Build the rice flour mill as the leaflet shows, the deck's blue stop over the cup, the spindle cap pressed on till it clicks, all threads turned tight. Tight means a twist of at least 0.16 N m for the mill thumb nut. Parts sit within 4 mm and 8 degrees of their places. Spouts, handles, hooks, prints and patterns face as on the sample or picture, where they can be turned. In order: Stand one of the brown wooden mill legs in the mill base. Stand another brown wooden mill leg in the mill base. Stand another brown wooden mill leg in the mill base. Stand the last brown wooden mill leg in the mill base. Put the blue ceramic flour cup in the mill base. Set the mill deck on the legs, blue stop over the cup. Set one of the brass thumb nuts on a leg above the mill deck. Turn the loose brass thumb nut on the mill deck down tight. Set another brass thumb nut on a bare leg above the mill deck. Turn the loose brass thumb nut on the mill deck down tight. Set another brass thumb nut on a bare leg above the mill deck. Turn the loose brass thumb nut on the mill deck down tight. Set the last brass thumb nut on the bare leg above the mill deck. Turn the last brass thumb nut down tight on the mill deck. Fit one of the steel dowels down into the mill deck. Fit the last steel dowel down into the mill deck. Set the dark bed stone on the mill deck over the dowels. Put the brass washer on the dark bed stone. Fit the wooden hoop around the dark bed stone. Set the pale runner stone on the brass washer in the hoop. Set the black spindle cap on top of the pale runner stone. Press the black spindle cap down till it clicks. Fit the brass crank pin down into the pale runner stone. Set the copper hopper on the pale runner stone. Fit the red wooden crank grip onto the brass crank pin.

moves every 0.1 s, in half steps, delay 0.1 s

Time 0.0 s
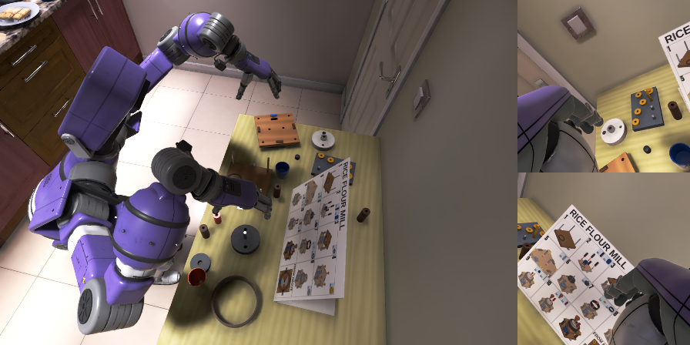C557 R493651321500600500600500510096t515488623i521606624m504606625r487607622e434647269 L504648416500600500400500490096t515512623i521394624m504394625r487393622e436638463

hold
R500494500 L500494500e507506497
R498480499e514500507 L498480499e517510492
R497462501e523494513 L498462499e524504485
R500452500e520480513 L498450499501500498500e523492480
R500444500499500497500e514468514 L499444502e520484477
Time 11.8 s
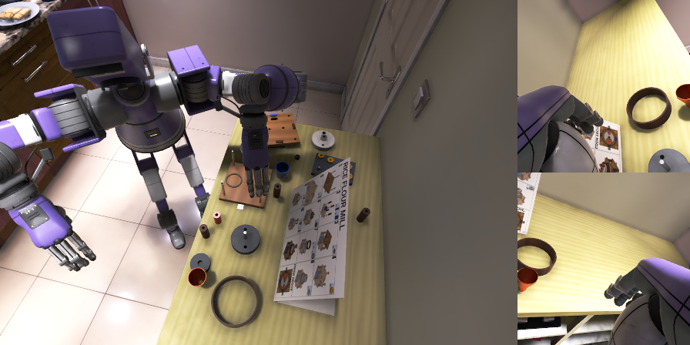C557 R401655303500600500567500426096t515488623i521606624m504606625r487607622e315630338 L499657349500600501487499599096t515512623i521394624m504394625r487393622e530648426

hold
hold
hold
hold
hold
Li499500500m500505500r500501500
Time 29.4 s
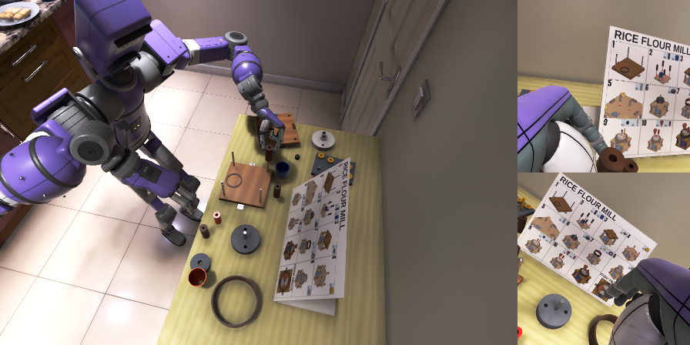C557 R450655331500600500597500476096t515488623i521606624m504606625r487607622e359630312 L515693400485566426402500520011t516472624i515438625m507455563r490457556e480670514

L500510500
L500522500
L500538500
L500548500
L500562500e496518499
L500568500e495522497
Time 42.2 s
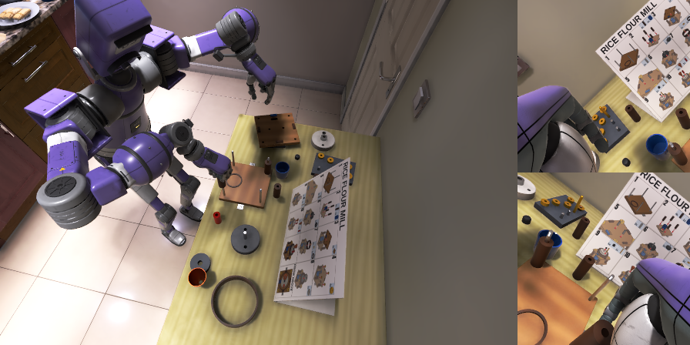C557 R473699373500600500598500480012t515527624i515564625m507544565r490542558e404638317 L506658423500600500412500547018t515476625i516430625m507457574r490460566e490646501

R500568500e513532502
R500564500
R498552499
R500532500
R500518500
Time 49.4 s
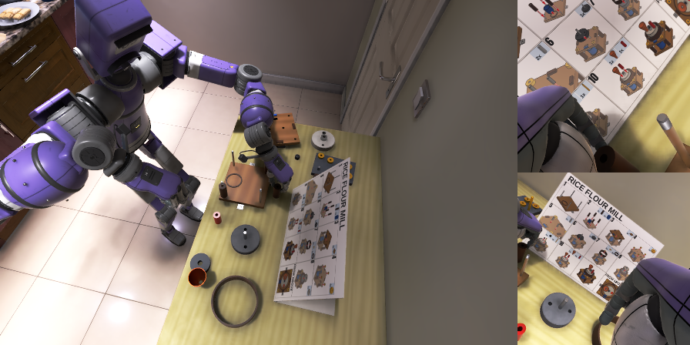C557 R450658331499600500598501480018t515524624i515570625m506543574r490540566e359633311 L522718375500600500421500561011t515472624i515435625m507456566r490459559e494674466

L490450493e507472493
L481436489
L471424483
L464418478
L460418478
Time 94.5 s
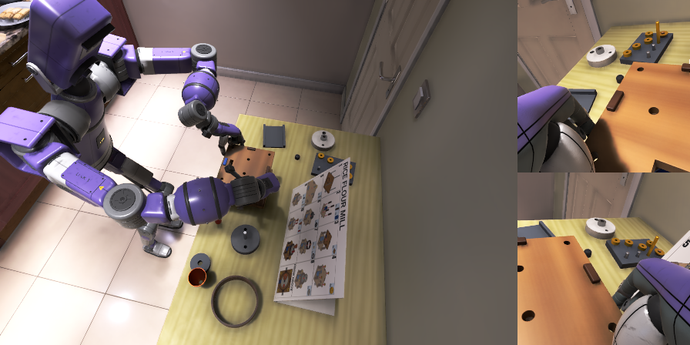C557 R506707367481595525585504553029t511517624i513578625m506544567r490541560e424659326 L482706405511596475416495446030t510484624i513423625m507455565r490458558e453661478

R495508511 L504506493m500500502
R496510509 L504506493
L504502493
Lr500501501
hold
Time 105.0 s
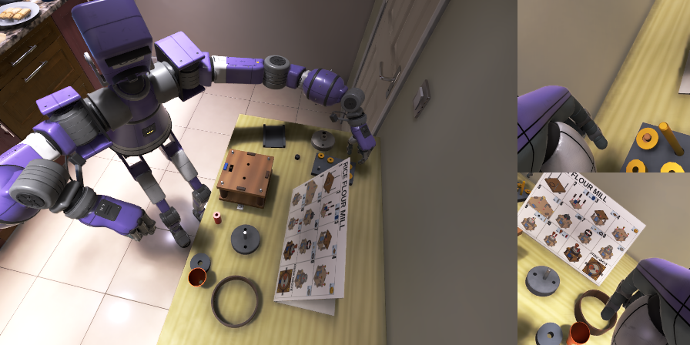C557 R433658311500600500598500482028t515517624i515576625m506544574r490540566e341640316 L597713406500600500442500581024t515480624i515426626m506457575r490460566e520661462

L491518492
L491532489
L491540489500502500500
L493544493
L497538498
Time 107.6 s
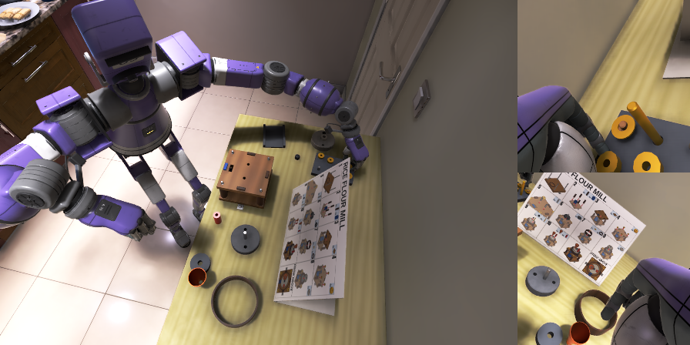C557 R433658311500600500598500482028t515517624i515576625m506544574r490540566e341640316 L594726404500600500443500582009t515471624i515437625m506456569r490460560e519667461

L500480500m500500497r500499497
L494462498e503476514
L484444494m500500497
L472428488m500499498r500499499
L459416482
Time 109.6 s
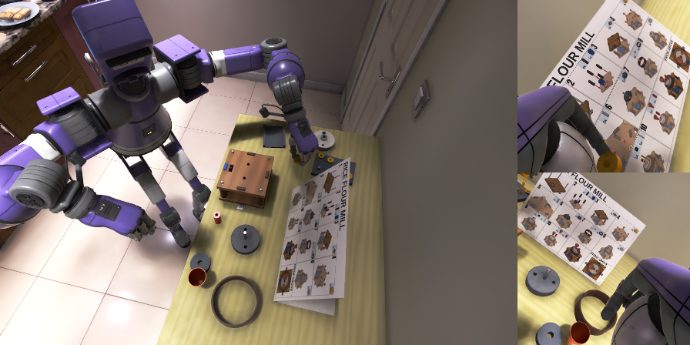C557 R433658311500600500598500482028t515517624i515576625m506544574r490540566e341640316 L531682376500600500442500582010t515471624i515438625m506455563r489457555e519650469

L411548460e508508452
L422552465
L435550471
L457544481
L475540491
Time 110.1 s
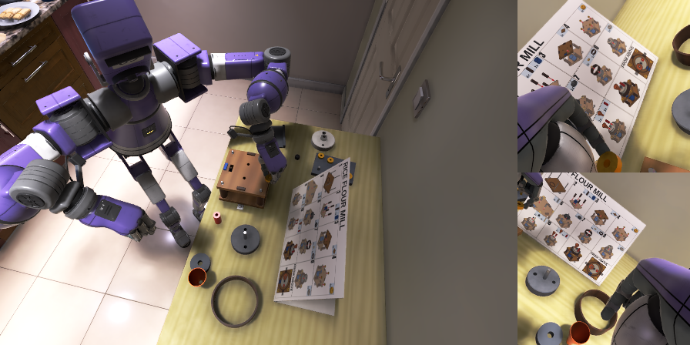C557 R433658311500600500598500482028t515517624i515576625m506544574r490540566e341640316 L512693368500600500442500582010t515471624i515438625m506455563r489457555e520653460

L492526497500500500500
hold
L500502500
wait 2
L498502499
L497506498501498498500
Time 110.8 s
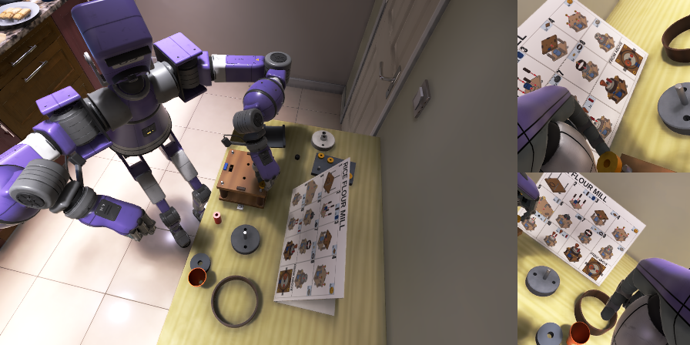C557 R433658311500600500598500482028t515517624i515576625m506544574r490540566e341640316 L508699366500600500442500582010t515471624i515438625m506455563r489457555e521656458

L495508497
L493508496502500497500
L493508496
L493510496499500497500
L497510498
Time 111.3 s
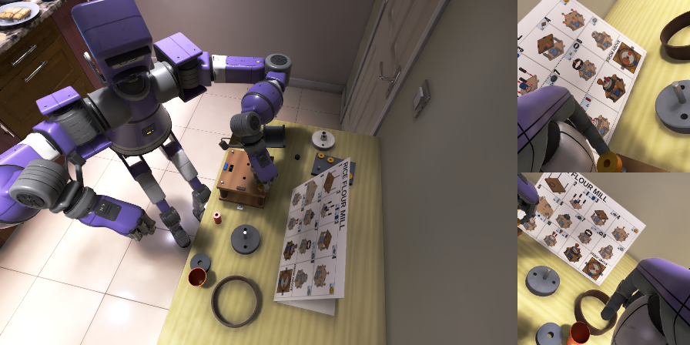C557 R433658311500600500598500482028t515517624i515576625m506544574r490540566e341640316 L507701366501600501442500581010t515471624i515438625m506455563r489457555e521656456

L498512499
L500512500
L500512500
L500510500
L500512500
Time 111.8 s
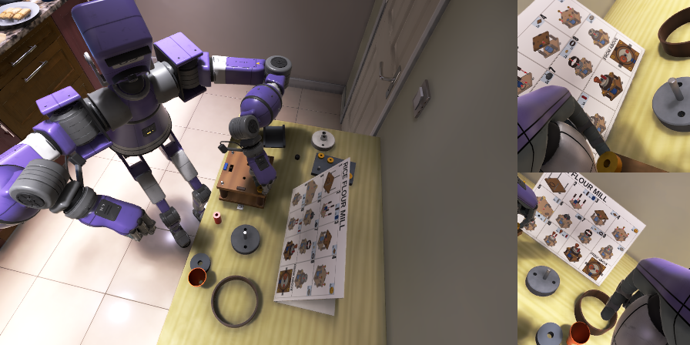C557 R433658311500600500598500482028t515517624i515576625m506544574r490540566e341640316 L507704365502600501442501581010t515471624i515438625m506455563r489457555e521658455

L500508500
L500500500
hold
L500500500
hold
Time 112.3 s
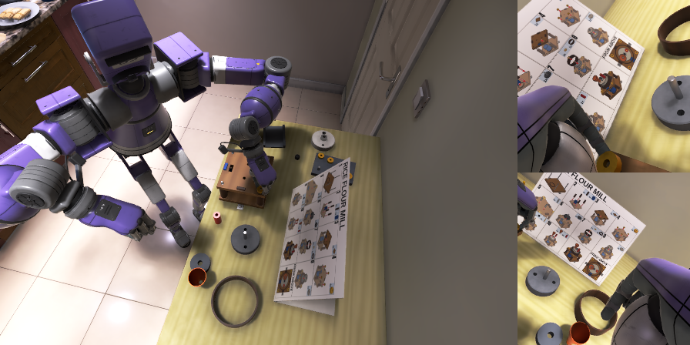C557 R433658311500600500598500482028t515517624i515576625m506544574r490540566e341640316 L507704365502600501442501581010t515471624i515437625m506455563r489457555e521658455

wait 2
Lt500489498i501510498
Lt500496499i500504499
Lt500501500i500500499
L499502502i500499500
Lt500502500i500499500
Lt500502500i500498500
L500500500t500505500i500496500m500500501r500500501
Lt500507500i500491500m500499503r500502505
Lm500502507r501503506
Li500496500m500502508r501502506
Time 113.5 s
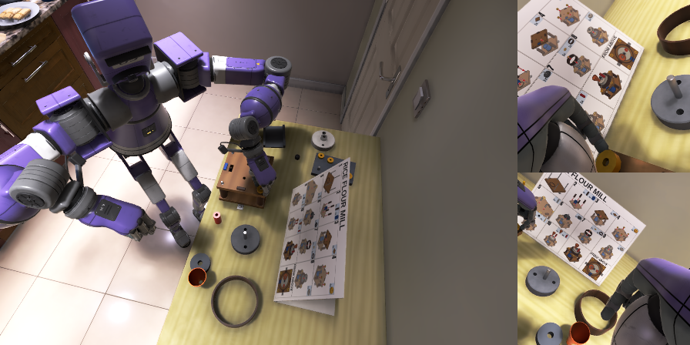C557 R433658311500600500598500482028t515517624i515576625m506544574r490540566e341640316 L506705366502600501442501581022t515479624i515428625m506454565r489459559e521658455

Lm500501507r500500505
Lm500500504r500500504
hold
Lm500500501
Lm500500501
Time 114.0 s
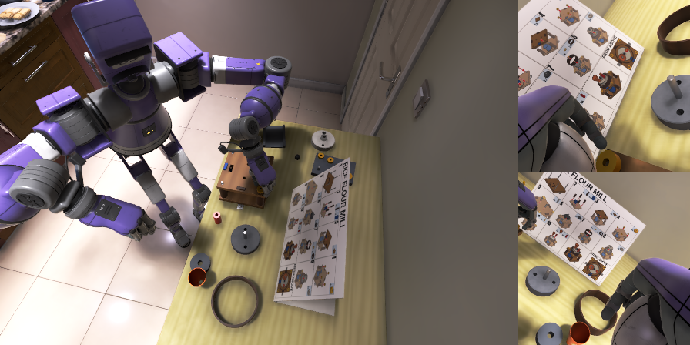C557 R433658311500600500598500482028t515517624i515576625m506544574r490540566e341640316 L506705365502600501442501581024t515481624i515426625m506456574r490460566e521658455

hold
L494502508501500503500
L489502517499500504500
L480502516
L474502507
L471502504
L472502510i501506500
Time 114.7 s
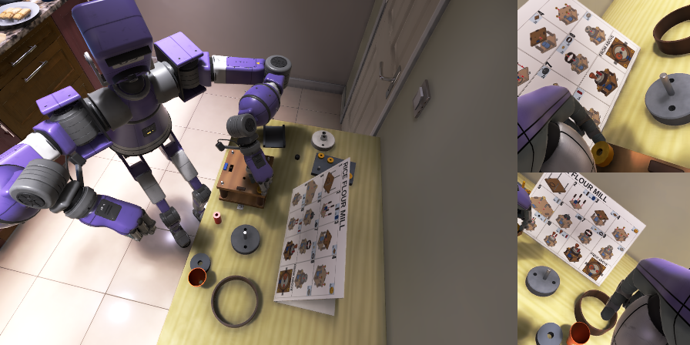C557 R433658311500600500598500482028t515517624i515576625m506544574r490540566e341640316 L502705368500600500442500581027t515481624i514420625m506456574r490460566e521659456

L478502519i501508500
L489502527i500510499
L503502528
L515502527i499506499
L526502522
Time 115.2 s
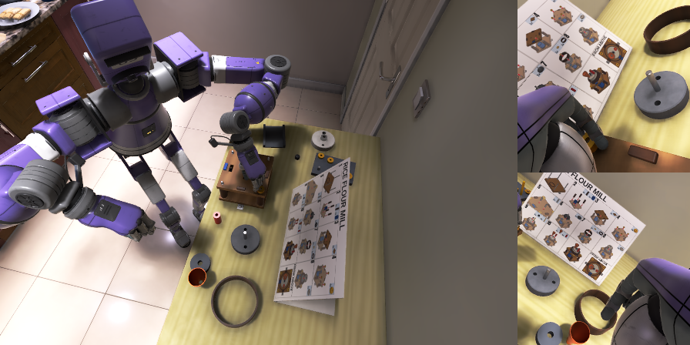C557 R433658311500600500598500482028t515517624i515576625m506544574r490540566e341640316 L498705372500600500442500582022t515481624i516430625m506456574r490460566e520659461

L530502516i498498500
L529502503i498495501
L527500492i498493501
L519500482i499492501
L512502475i499492501
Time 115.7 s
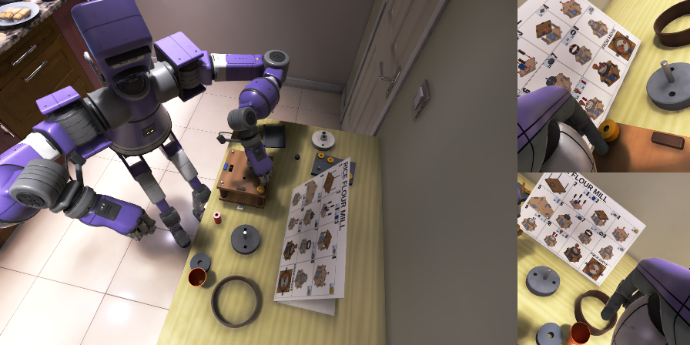C557 R433658311500600500598500482028t515517624i515576625m506544574r490540566e341640316 L505705374500600501442500581022t515481624i515431625m506456574r490460566e520659464

L499502473i500492501
L486500474e504496469
L477500477
L473500487
L472502498i501504500
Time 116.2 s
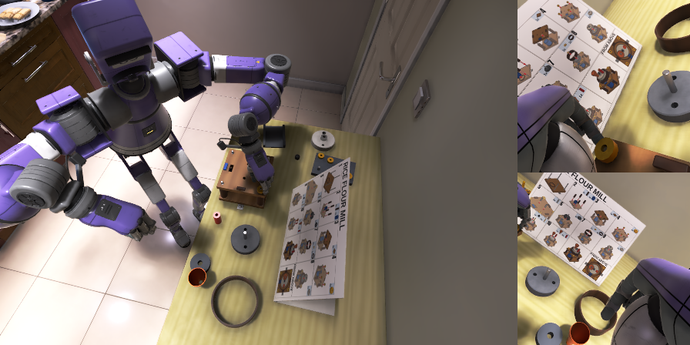C557 R433658311500600500598500482028t515517624i515576625m506544574r490540566e341639316 L503705368500600501441500581028t515480624i514420626m506456574r490460566e520659457

L473500508i502506500
L479500517i502508499
L489502524i501510499
L503502528i500510499
L514500529i499508499
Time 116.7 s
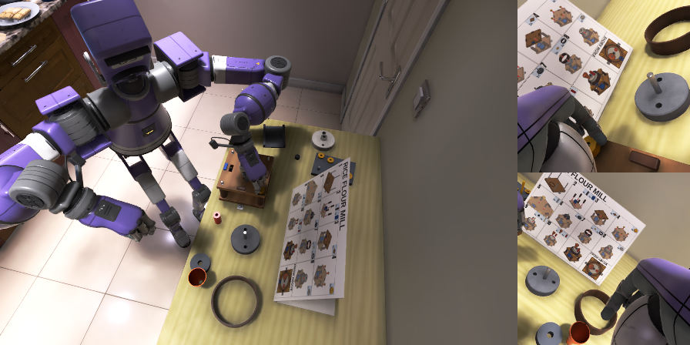C557 R433658311500600500598500482028t515517624i515576625m506544574r490540566e341639316 L498705370500600500442500582026t515481624i517422626m506456574r490460566e520659458

L525500524
L529502514i498499500
L529502503i498496501
L527502492i498494501
L518502483i498493501
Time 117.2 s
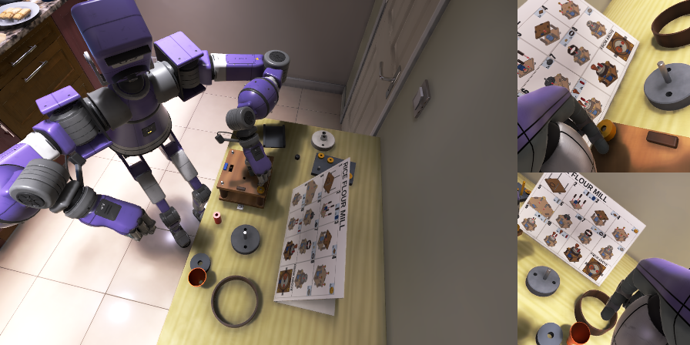C557 R433658311500600500598500482028t515517624i515576625m506544574r490540566e341639316 L504705375500600500442500581021t515481624i515433624m506456574r490460566e520659465

L511502476i499492501
L499500473i499493501
L487500472i500494500
L476500479
L471500486e504496476
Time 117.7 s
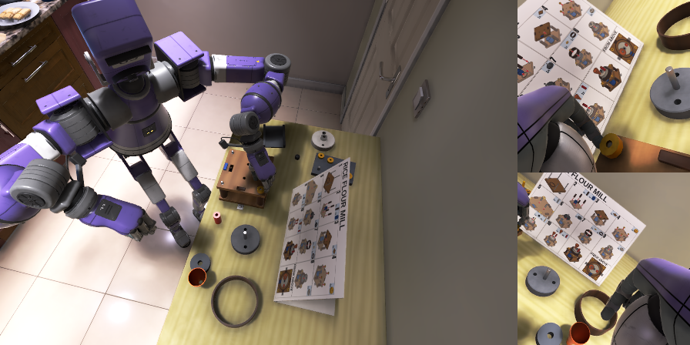C557 R433658311500600500598500482028t515517624i515576625m506544574r490540566e341639316 L505705369500600501441500581027t515481624i513421625m506456574r490460566e520659458

L472500498i502503500
L473500508i502506500
L479500517i502508500
L489500524i501510500
L503500528i500510500
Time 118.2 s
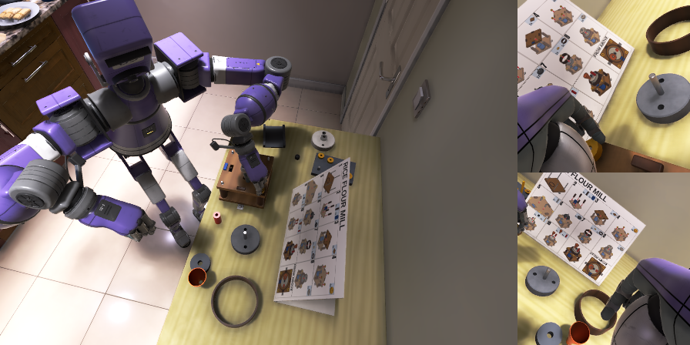C557 R433658311500600500598500482028t515517624i515576625m506544574r490540566e341640316 L498705370500600500442500582027t515481624i516420626m506456574r490460566e520659458

L514500529i499508499
L516500523
Li498500500
Li498498500
Li498497500
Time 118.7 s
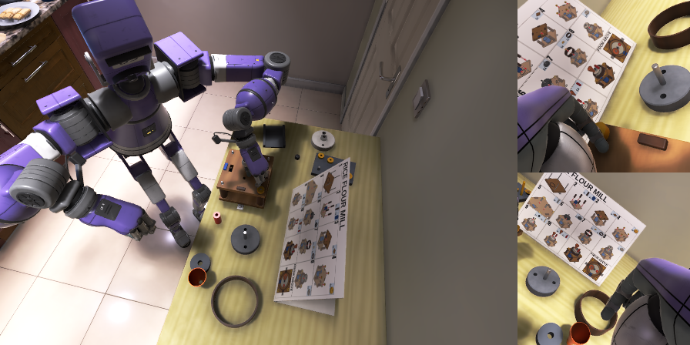C557 R433658311500600500598500482028t515517624i515576625m506544574r490540566e341640316 L500705375500600500442500581022t515481624i516431625m506456574r490460566e520659463

Li499495500
L504502501i499494501
L509502501i499494501
L513502502i499493501
L516502501i499492501
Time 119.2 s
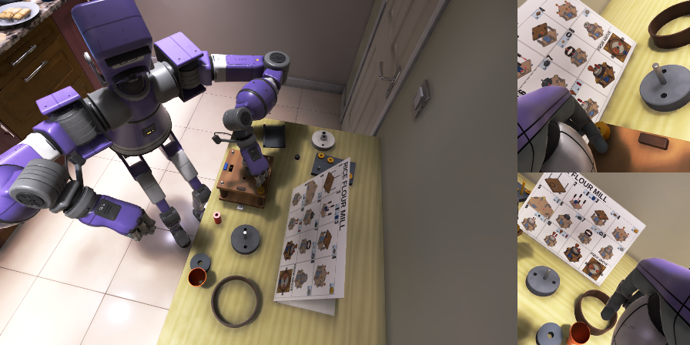C557 R433658311500600500598500482028t515517624i515576625m506544574r490540566e341640316 L501705375500600500442500581022t515481624i515430625m506456574r490460566e520659464

L516502498i499491501
L515502496i499490501
L513502494i499489501
L513502492
L509500489i500490500
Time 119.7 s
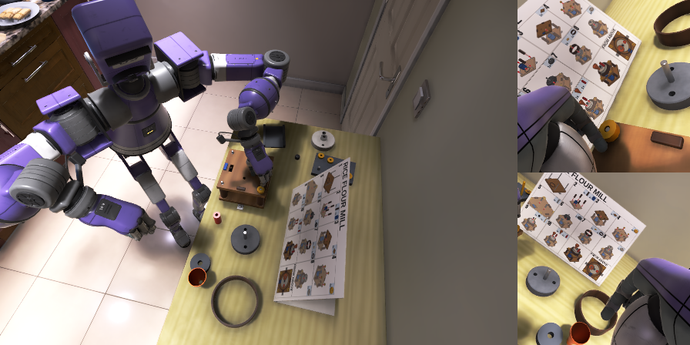C557 R433658311500600500598500482028t515517624i515576625m506544574r490540566e341640316 L504705375500600500442500581024t515481624i514428625m506456574r490460566e520658465

L508500488
L505500489i501497500
L501500488i501500500
L499500487i501502500
L499500487i501504500
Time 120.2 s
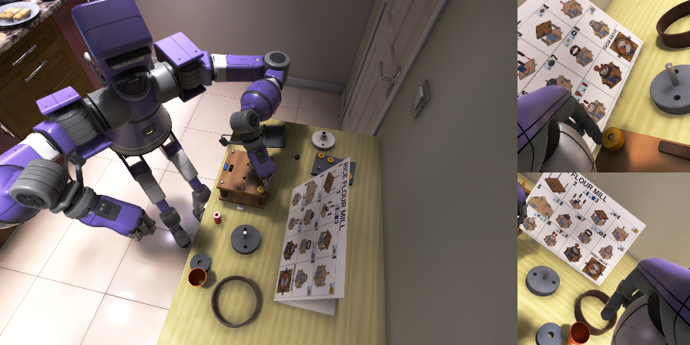C557 R433658311500600500598500482028t515517624i515576625m506544574r490540566e341640316 L506705372500600501442500581028t515481624i515419626m506456574r490460566e520659463

L495500489i501505500
L492500490i500505500
L491500489i501505500
L489500491i501506500
L487500494i501507499
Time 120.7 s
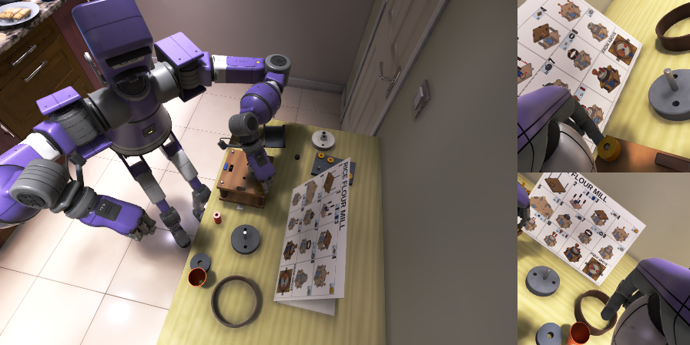C557 R433658311500600500598500482028t515517624i515576625m506544574r490540566e341640316 L505705369500600501441500581027t515481624i514421626m506456574r490460566e520659459

L486500496i501508499
L485500497
L486500500i502510499
L485500504i502511499
L484500506i501512499
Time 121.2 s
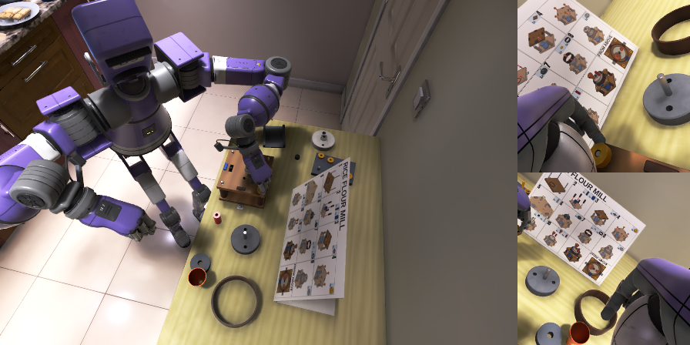C557 R433658311500600500598500482028t515517624i515576625m506544574r490540566e341640316 L502705368500600500442500581027t515481624i515421626m506456574r490460566e520660457

L486500507
L491502511i500512498e501490506
L494502513i500511498e500492507
L494500516
L497500515
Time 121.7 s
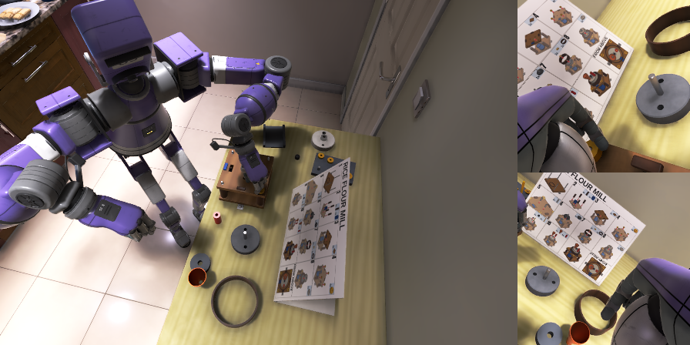C557 R433658311500600500598500482028t515517624i515576625m506544574r490540566e341640316 L499705369500600500442500582022t515481624i517431624m506456574r490460566e520659457

L503500514i499500500
L501500513i499494501
L502500511i499492501
L505500511i499492501
L511502509i498492501
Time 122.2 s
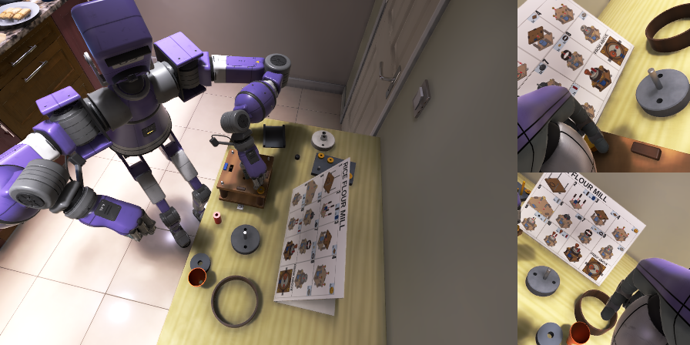C557 R433658311500600500598500482028t515517624i515576625m506544574r490540566e341640316 L499705372500600500442500582022t515481624i516430625m506456574r490460566e520659460

L513502509
L516502508i498492501
L519502508i497491501
L520502506i497490501
L521502504i497489501
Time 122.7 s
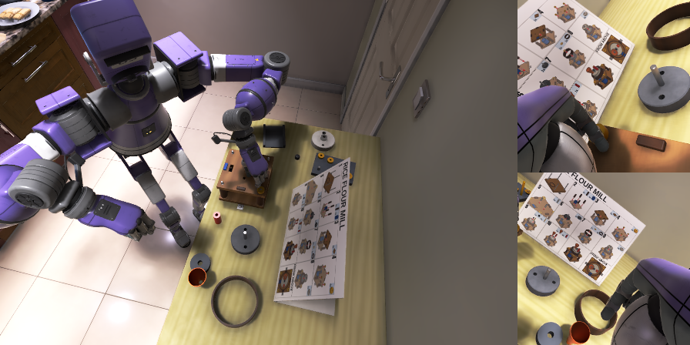C557 R433658311500600500598500482028t515517624i515576625m506544574r490540566e341640316 L500705374500600500443500582022t515481624i516430625m506456574r490460566e520658463

L520504499i497488501
L515502496i498489500
L514502493i498488500
L514502490i498487500
L511504488i499490500
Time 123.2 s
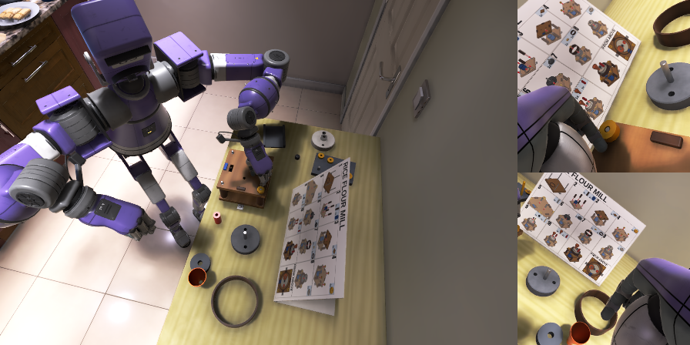C557 R433658311500600500598500482028t515517624i515576625m506544574r490540566e341640316 L505705375500600500442500581026t515481624i513423625m506456574r490460566e520658465

L508502488i500492500
L504502486
L501500488i501505500
L499500490i501508500
L498500489i501508500
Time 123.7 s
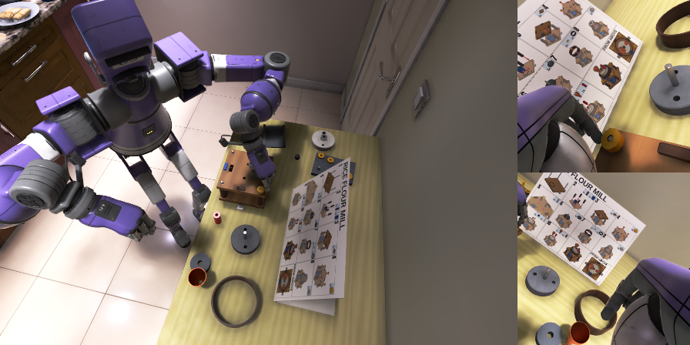C557 R433658311500600500598500482028t515517624i515576625m506544574r490540566e341640316 L506705372500600501442500581029t515481624i514418625m506456574r490460566e520659462

L495500489i501506500
L492500490i502506500
L488500489
L488500489i502505500
Li503507499
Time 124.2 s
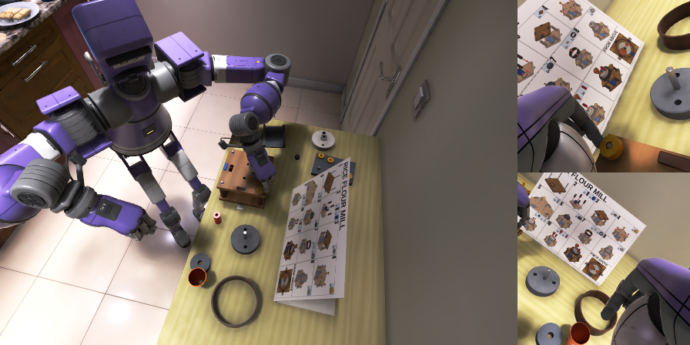C557 R433658311500600500598500482028t515517624i515576625m506544574r490540566e341640316 L505705369501600500441500581027t515481624i514422626m506457574r490460566e520659459

L494500498
Li502508499
Li502509499
L491500499
L487500498i502510499
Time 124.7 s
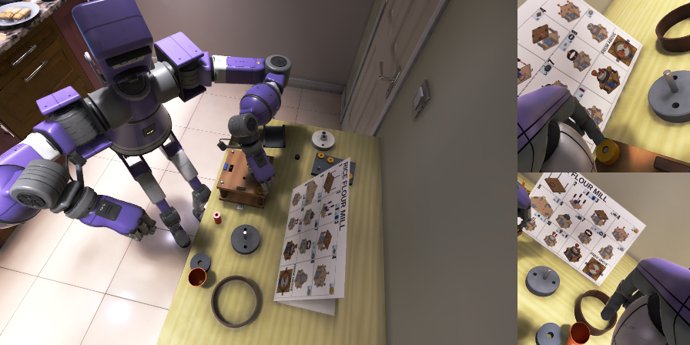C557 R433658311500600500598500482028t515517624i515576625m506544574r490540566e341640316 L505705369501600501441500581026t515481624i515423625m506456574r490460566e520659458

L483500496
L481500497i502511499
L479500498i502513498
L477500502
L476500503i502515498
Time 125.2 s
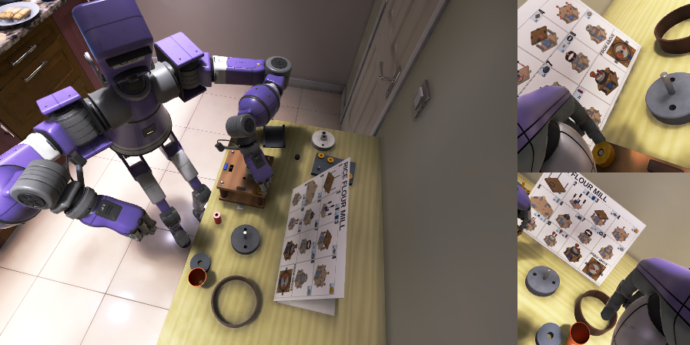C557 R433658311500600500598500482028t515517624i515576625m506544574r490540566e341640316 L503705368501600500441500581027t515481624i514420626m506456574r490460566e520659456

L483500508i501516498
L487502513i501516498
L492502516
L497500515
L497500512i499495501
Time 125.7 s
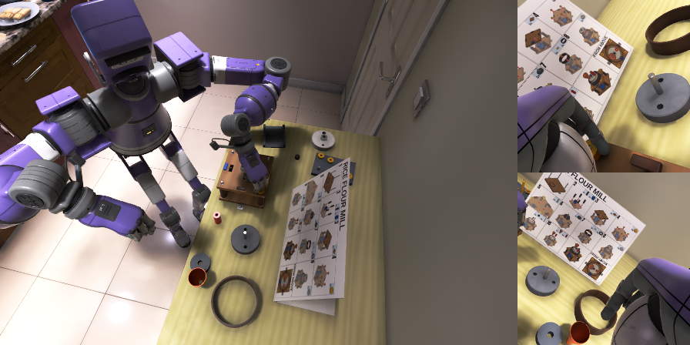C557 R433658311500600500598500482028t515517624i515576625m506544574r490540566e341640316 L499705370500600500442500581019t515481624i517437624m506456574r490460566e520660457

L499500512i498490501
L501500510i498490501
L505500511i499492501
L509500511i499493501
L514500512i498493501
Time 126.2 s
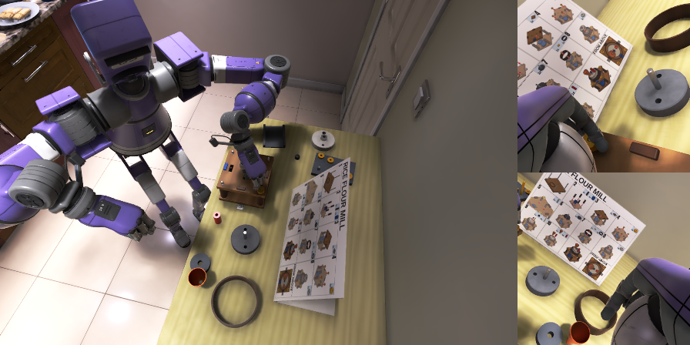C557 R433658311500600500598500482028t515517624i515576625m506544574r490540566e341640316 L498705372500600500442500582023t515481624i517429625m506456574r490460566e520660460

L517500511e499490516
L516502508i497492500
L517502504i497491500
L517502504
L518502502i497489501
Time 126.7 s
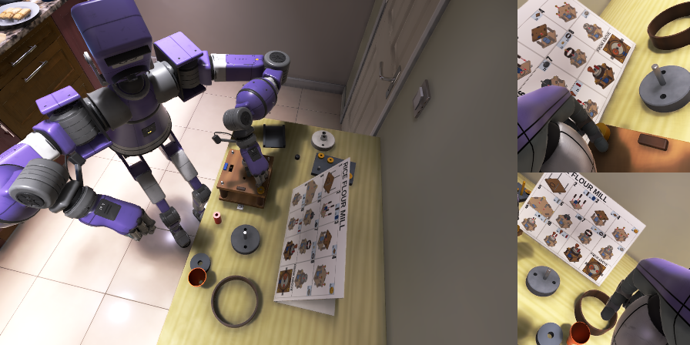C557 R433658311500600500598500482028t515517624i515576625m506544574r490540566e341639316 L501705375500600500442500582022t515481624i516430625m506456574r490460566e520658463

L517504499i497488501
L515504496i498489501
L514502493i499489501
L514502490i499488501
L512502486i499487501
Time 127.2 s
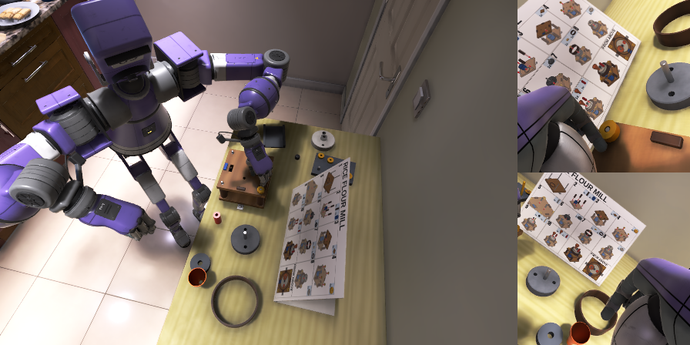C557 R433658311500600500598500482028t515517624i515576625m506544574r490540566e341640316 L504705375501600500442500581025t515481624i514424626m506456574r490460566e520658465

L506502487
L502500489i501501500
L501500488i502508499
L501500488i501509499
L498500489
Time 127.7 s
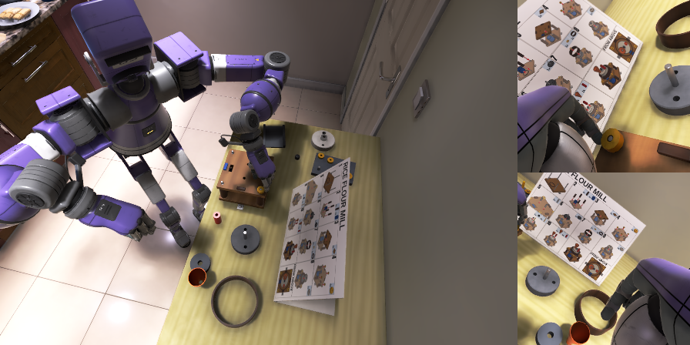C557 R433658311500600500598500482028t515517624i515576625m506544574r490540566e341639316 L506705371500600501442500581027t515481624i514421625m506456574r490460566e520658462

L492500490i501505500
L491500489i502505500
L489500488
L485500490
L481498489i503505500
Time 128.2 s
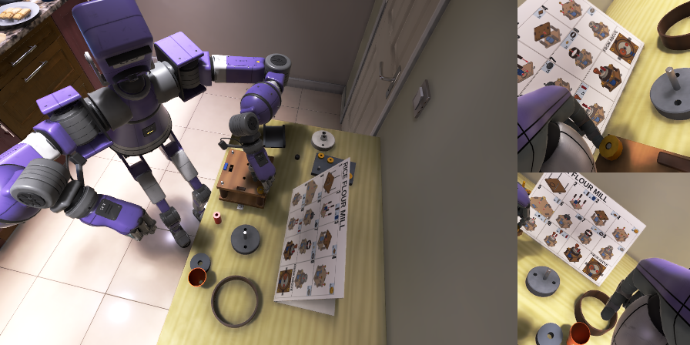C557 R433658311500600500598500482028t515517624i515576625m506544574r490540566e341639316 L506705370501600501441500580026t515481624i514423625m506457574r490460566e520659459

L480500494i503508500
L482500498
L484502502i502510499
L485502504i501511498
L487500506i500511498
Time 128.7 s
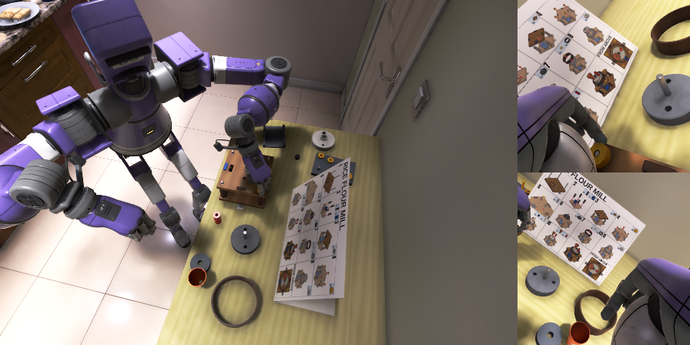C557 R433658311500600500598500482028t515517624i515576625m506544574r490540566e341639316 L502705368500600500442500581027t515481624i516422626m506456574r490460566e520659456

L487500508i500512498
L488500511i500513498
L488502514i500515498
L492502516i500515498
L499500516i499508499
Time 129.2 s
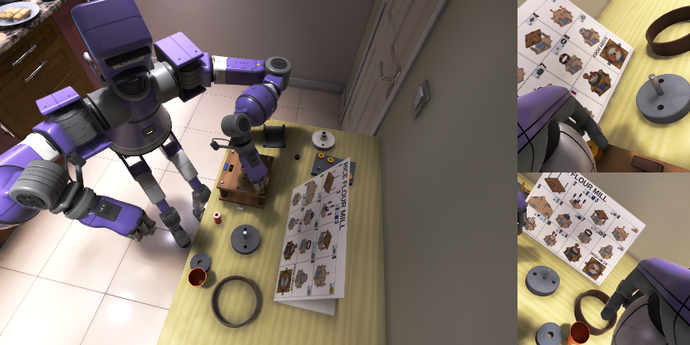C557 R433658311500600500598500482028t515517624i515576625m506544574r490540566e341639316 L499705369500600500442500582021t515481624i516432624m506456574r490460566e520660457

L503500514i499496501
L501500513i499491501
L502500511i499490501
L508500510i499491501
L512500511i498492501
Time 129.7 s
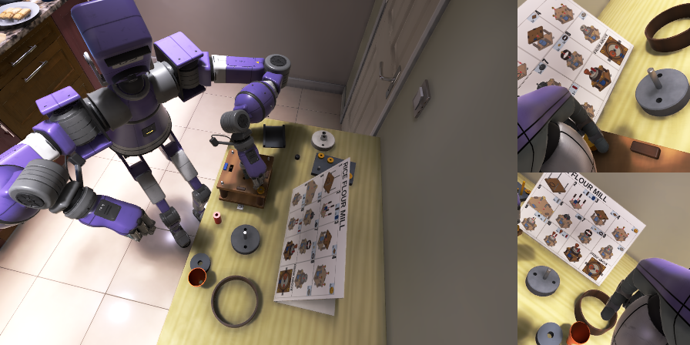C557 R433658311500600500598500482028t515517624i515576625m506544574r490540566e341639316 L498705373500600500442500582022t515481624i516430625m506456574r490460566e520659460

L513502509i498492501
L509502504i498492501
Li498491501
hold
Li497490500
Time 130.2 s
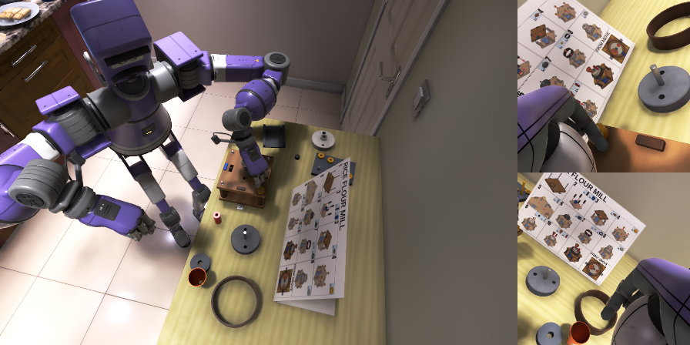C557 R433658311500600500598500482028t515517624i515576625m506544574r490540566e341640316 L500705374500600500442500582023t515481624i516429625m506456574r490460566e520659462

L506500499
L506494499i497489500
L508488498
L507484497i498489500
L508482491
L518490476e502490482
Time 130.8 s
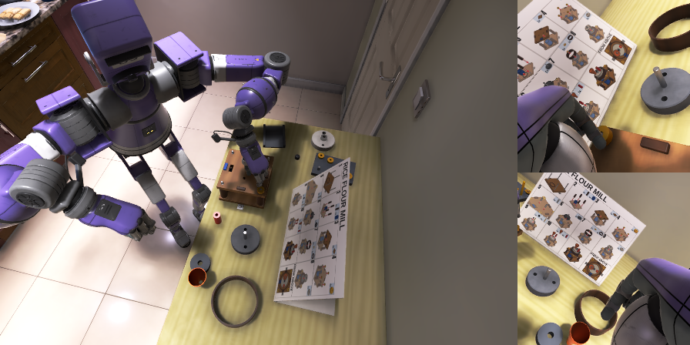C557 R433658311500600500598500482028t515517624i515576625m506544574r490540566e341640316 L500702374500600501442500581025t515481624i514424625m506456574r490460566e520658462

L527500463i501500500e504492476
L529502460i502507500
L525500466i502507500
L512500482i501505500
L503500495
